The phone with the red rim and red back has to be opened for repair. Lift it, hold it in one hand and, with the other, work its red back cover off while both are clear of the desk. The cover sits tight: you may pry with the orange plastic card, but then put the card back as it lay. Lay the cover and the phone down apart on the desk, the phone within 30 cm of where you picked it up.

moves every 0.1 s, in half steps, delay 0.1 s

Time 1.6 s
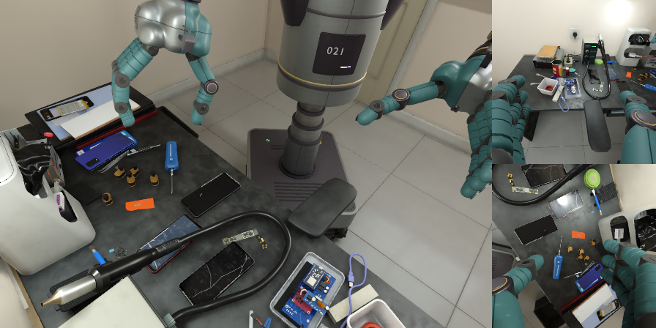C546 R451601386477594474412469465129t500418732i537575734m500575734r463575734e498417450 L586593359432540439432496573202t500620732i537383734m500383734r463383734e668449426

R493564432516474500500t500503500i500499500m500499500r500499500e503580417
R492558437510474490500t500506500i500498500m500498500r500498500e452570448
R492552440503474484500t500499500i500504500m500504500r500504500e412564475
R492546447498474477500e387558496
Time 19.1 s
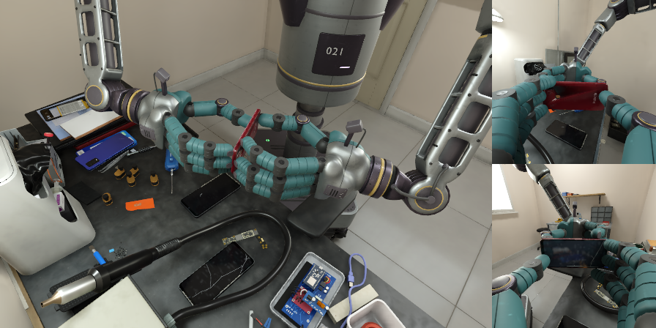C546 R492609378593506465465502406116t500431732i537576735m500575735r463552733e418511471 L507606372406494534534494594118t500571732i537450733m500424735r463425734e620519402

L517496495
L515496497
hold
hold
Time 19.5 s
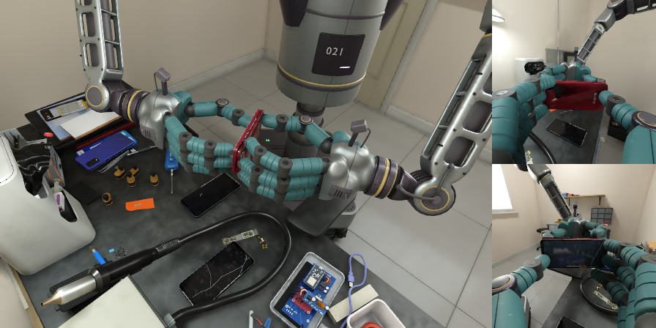C546 R492609378593506465465501406116t500431732i537576735m500575735r463552733e418511471 L509606371406495534534494594118t500571732i537450733m500424735r463424734e621519401

hold
hold
R497498500500502503500 L516496500493504499500
R493498497504502508500 L530496498488510498500
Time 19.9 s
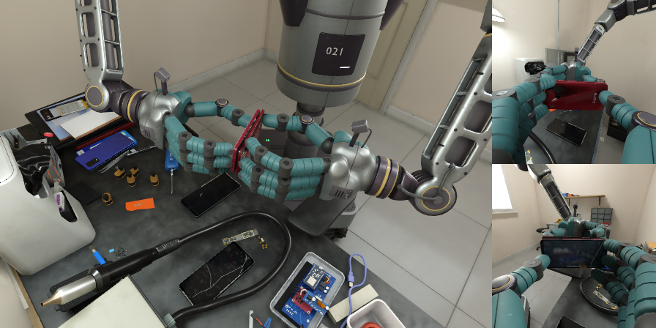C546 R492609378593506465465500406116t500431732i537576735m500575735r463552733e418511471 L509605372406495534534493594118t500571732i537450733m500424735r463424734e621519401

R482502493509504515500 L546496494481516498500
R476504488514506521500 L552498496477520497500
R466508485516508528500 L546500501475522495500
R461506481518508532500 L529502508474522494500
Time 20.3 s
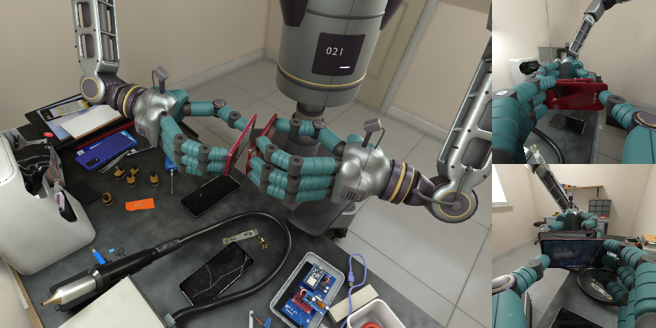C546 R489611376591516462462502408116t500431732i537576735m500575735r463552733e418504471 L517606371410501543543503590118t500571732i537450733m500424735r463424734e621518401

R458510482519508534500 L514504514474522494500
R461510478519508534500 L506504518474522497500
R462510480519508534500 L500504518474522497500
R462508480519510534500 L496506520475522495500e468496505
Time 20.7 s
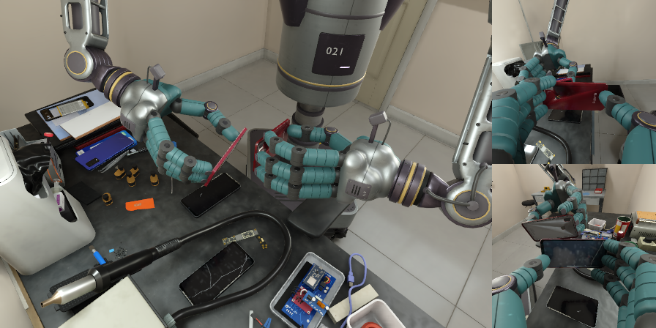C546 R480615371583540461455505411116t500431732i537576735m500575735r463552733e422488468 L521607373417513554556517581118t500571732i537450733m500424735r463424734e616516402

R461510481519510534500 L492504522474522494500
R461510478518508535500 L491506524474522494500
R462510477518508535500 L485506524474522494500
R463512475521508535500 L485508524474522494500
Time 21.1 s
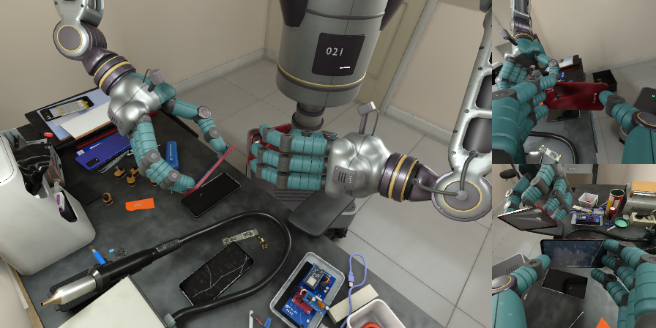C546 R472619367569562462448506415116t500431732i537576735m500575735r463552733e429473462 L520610377427526563568529568118t500571732i537450733m500424735r463424734e609512402

R465514477521508535500 L483508527474522494500
R466516475521508535500 L483506527473522496500
R467518474519508536500 L480508528474522494500
R469520472519508536500 L479508529474522494500
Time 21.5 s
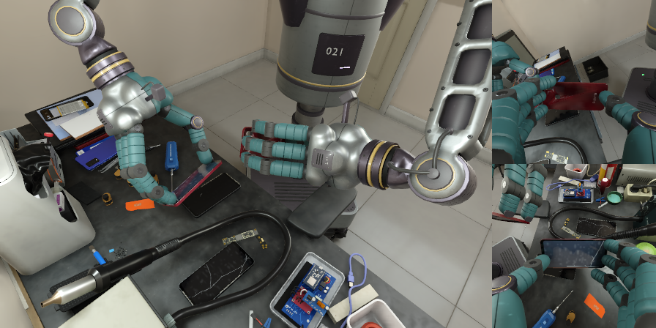C546 R463623362550580469442505419116t500431732i537576735m500575735r463552733e441463452 L517613382437540567578537550118t500571732i537450733m500424735r463424734e600505404

R471522469519508536500 L475510531474522494500
R472528467521506535500 L472510531473522496500
R477534461521504535500 L471512533474522494500
R483542458522504536500 L469512532474522494500
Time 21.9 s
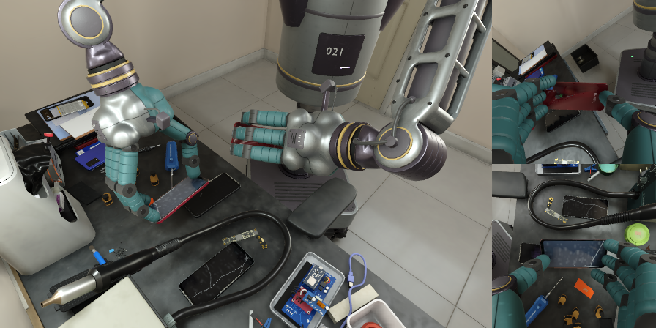C546 R456629356529593478436502423116t500431732i537576735m500575735r463552733e457459437 L512617388449554567585542531118t500571732i537450733m500424735r463424734e590496407

R492552452523502535500 L468512533474522494500e427464536
R500558449522500533500 L467512535474522494500e425462542
R504562454517500527500 L465512536474520494500e429462543
R505560468511500522500 L467512535474520494500e427468546
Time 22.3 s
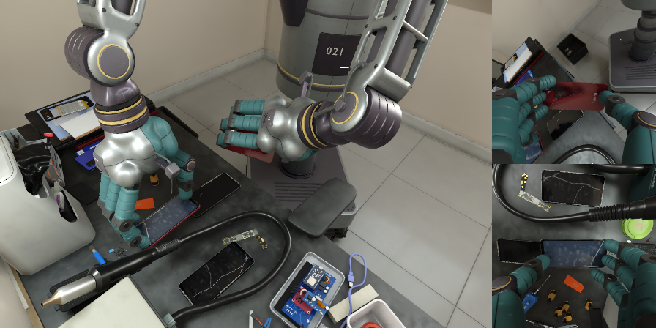C546 R452640347510599493434501425116t500431732i537576735m500575735r463552733e480469418 L505621394461567563590543510118t500571732i537450733m500424735r463424734e577487414

R501552486506500515500 L471512533475520495500e422474552
R504542495 L473508530478518495500e434480547
R503528503 L481506523484512497500
R505516504 L490502515490508497500
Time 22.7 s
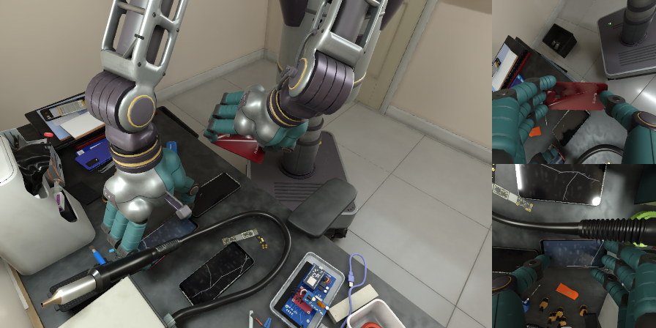C546 R452651342501600500434500425116t500431732i537576735m500575735r463552733e491483409 L499624400471578556591540491118t500571732i537450733m500424735r463424734e564479423

R505504504
hold
R503498503500498500500
hold
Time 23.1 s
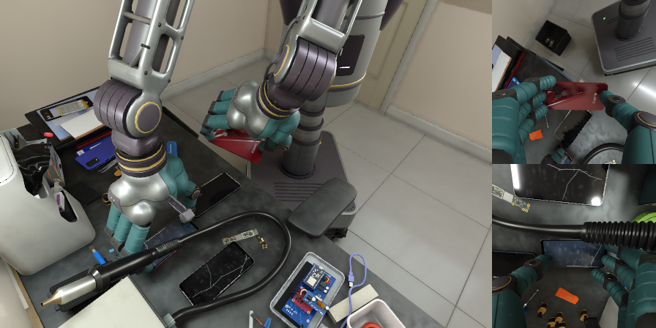C546 R452654342500600499434499425116t500431732i537576735m500575735r463552733e491484409 L498625401474581553591538486118t500571732i537450733m500424735r463424734e560477426

hold
R502494501500500500500
hold
hold
hold
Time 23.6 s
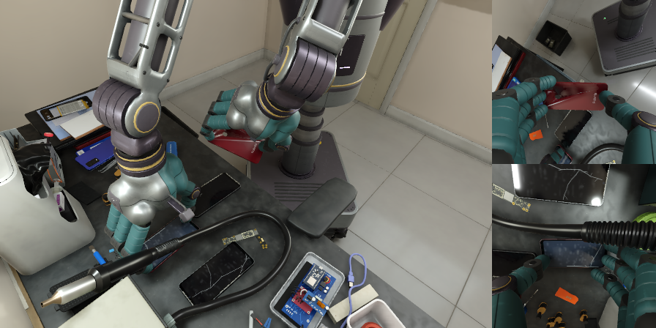C546 R452654342500600499435499424116t500431732i537576735m500575735r463552733e490484409 L498625401474581553591538486118t500571732i537450733m500424735r463424734e561477426

hold
Re478512505
R503496503e460512511
Re452512515
Re452514515
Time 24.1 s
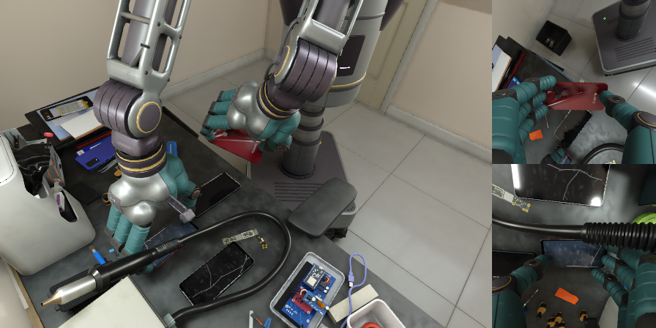C546 R452654342500600499435499424116t500431732i537576735m500575735r463552733e487483410 L498625401474581553591539486118t500571732i537450733m500424735r463424734e561477426

Re451516517
Re449518518
Re453520516
Re454520519
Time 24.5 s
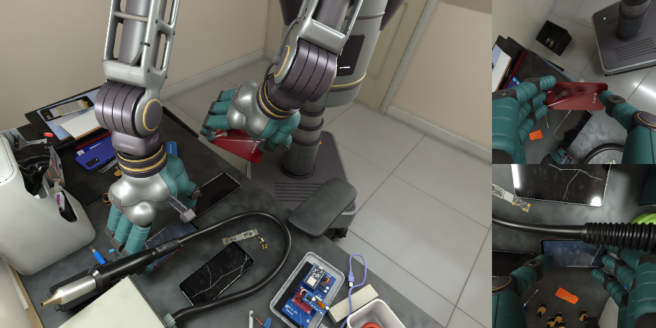C546 R452654342499600499435499424116t500431732i537576735m500575735r463552733e478483414 L498625401474581553591539486118t500571732i537450733m500424735r463424734e561477426

Re452522521
R503496503e454526519
Re452528521
Re456530519
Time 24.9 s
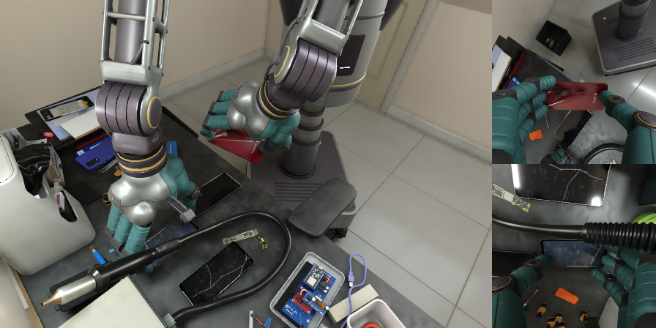C546 R452654342499600499435499424116t500431732i537576735m500575735r463552733e470485418 L498625401474581553591539486118t500571732i537450733m500424735r463424734e561477426

Re455532520
Re454536522
Re455536523
Re455542523
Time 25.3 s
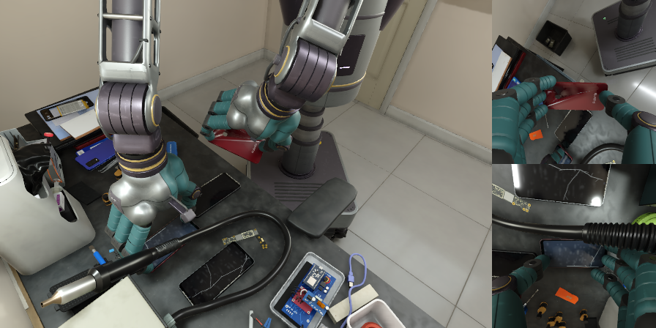C546 R452653342499600499435499424116t500431732i537576735m500575735r463552733e461488423 L498625401474581553591539486118t500571732i537450733m500424735r463424734e561477426

R503496503e457542524
Re456548526
Re461544525
Rt500522498i500482499m500482499r500506501 L500496503
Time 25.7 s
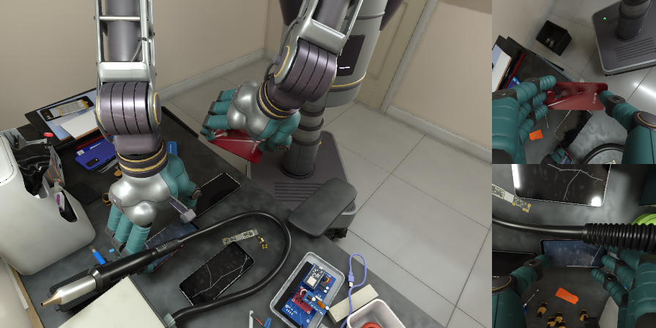C546 R452654342499600499435499424116t500431732i537576735m500575735r463552733e453493428 L498625401474581553591539486118t500571732i537450733m500424735r463424734e561477426

R502498501t500503500i500493500m500493500r500516501 L500496503497502500500
Rt500491500i500500499m500501500r500523501 L499498504
R503496503t500489500i500501500r500521500 L496498505496504499500
R503494503t500488500i500502500m500503500r500514500 L494500508496504499500
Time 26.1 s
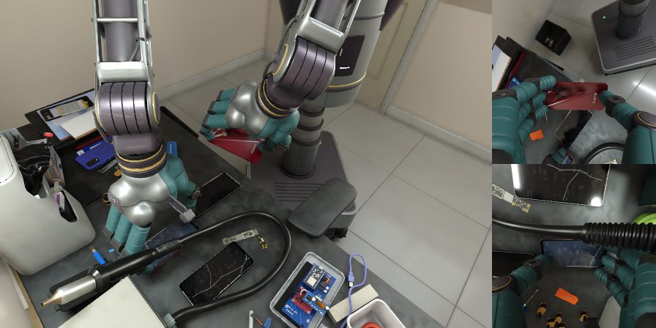C546 R452654342500600499434499424116t500430732i537575735m500574735r463565735e450496430 L498625401474581553591538485118t500571732i537450733m500424735r463424734e560476427

R503492503t500490500r500505500 L490498510493506499500
R503482503r500501500 L490500512491506498500
R502470504t500499500r500499500 L488500511490508500500
R501446511499502502500e490470515 L487502513488508498500
